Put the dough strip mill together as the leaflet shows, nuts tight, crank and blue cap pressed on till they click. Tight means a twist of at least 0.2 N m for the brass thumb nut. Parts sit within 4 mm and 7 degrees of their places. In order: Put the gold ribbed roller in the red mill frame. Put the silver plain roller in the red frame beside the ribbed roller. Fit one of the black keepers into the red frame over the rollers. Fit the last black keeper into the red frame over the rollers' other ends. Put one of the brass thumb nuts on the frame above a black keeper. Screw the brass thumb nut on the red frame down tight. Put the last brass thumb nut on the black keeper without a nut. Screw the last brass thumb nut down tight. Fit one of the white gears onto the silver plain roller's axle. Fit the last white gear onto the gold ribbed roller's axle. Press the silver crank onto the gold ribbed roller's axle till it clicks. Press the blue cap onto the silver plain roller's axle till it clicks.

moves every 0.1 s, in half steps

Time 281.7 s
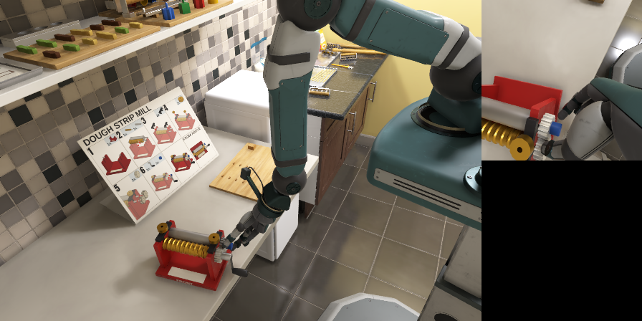C536 R481661380423545455521585549027t515517624i515574625m507543568e524526388

Rt500502500m499500506
R503500499
R515500496
R527496493500498500500
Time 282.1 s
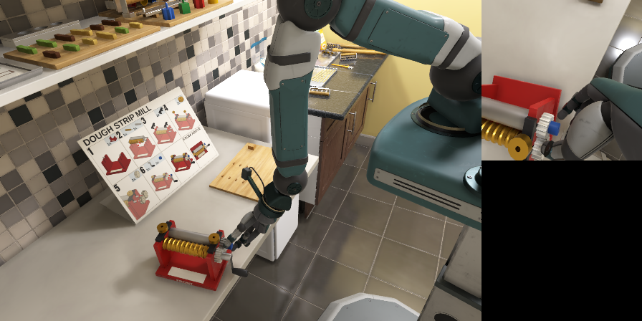C536 R483661380423545455521585549025t515519624i515574625m506543573e524526387

R525480494
R521462497500498500500
R529442500
R540430505
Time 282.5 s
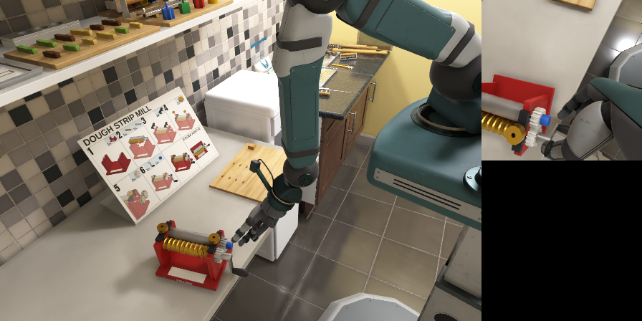C536 R488653379423545454520585549025t515519624i515574625m506543573e529518387

R540436505
R529452504
R514474502
R504492500
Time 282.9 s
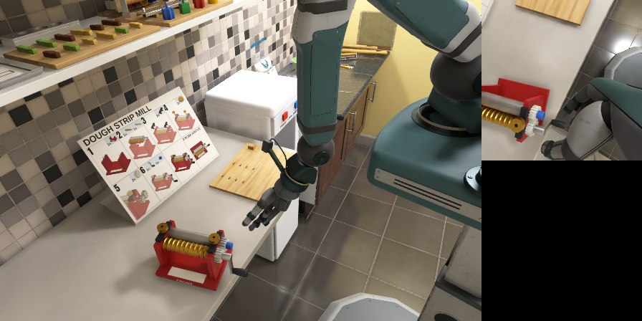C536 R495643380423545454520585549025t515519624i515574625m506543573e537507388

hold
hold
hold
hold
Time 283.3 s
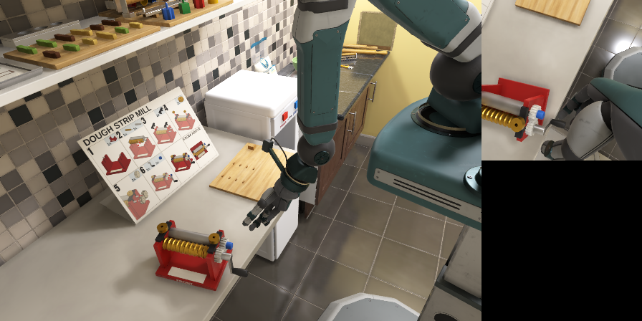C536 R495643380423545454520585549025t515519624i515574625m506543573e537507388

hold
hold
hold
hold
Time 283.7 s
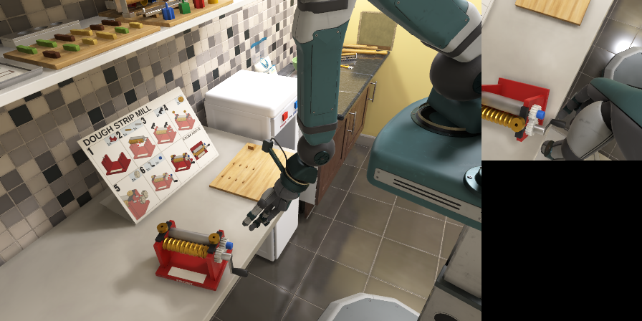C536 R495643380423545454520585549025t515519624i515574625m506543573e537507388

done
